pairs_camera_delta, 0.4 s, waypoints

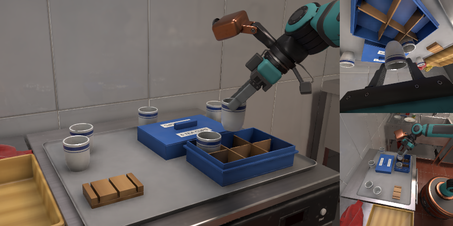R 152 -27 792, -64 66 39, -27 29 -92, 55. Camera 1211, 2 -95 -30

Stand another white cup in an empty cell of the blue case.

position x=+1 y=+16 z=+5 rotation rx=+0.0 ry=+0.1 rz=-0.1 grip=-4
